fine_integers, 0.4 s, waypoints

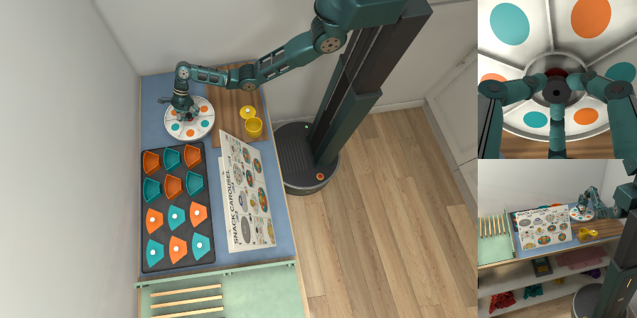R 644 -18 57, -1 0 -100, -61 -79 1, 26, tips 0 -21 152, 18 10 152, -20 11 151. Base. Camera 434 668 1117, 1 -37 -93, -99 14 -6
64425,-1838,5724,29681,-10137,-75,2626,0,-2120,15199,1773,1023,15160,-1959,1131,15145,0,0,0

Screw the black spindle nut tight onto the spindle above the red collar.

64405,-1766,5800,24096,-20114,85,1102,0,-1212,14785,653,312,14636,-837,518,14636,-4,0,-1
